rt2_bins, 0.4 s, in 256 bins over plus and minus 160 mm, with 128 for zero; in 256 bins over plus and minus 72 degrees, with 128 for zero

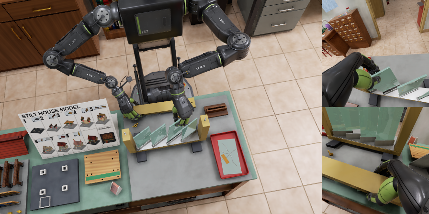R 352 -156 802, 5 51 -86, 100 -1 5, 51, tips 15 13 124, 21 80 125, 3 80 126, -13 78 121, -28 79 109. L 550 26 1030, 16 -24 -96, -88 -48 -3, 0, tips 15 -40 124, 24 -55 125, 6 -55 125, -10 -43 56, -22 -41 51. Base. Camera 982 -51 2107, -43 1 -90, 16 99 -6

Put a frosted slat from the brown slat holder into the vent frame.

0 128 128 128 128 128 128 157 127 128 128 128 128 128 129 127 127 128 128 129 128 128 128 124 126 121 127 127 127 255 128 128 128 128 128 128 128 128 128 128 128 128 128 128 128 128 128 128
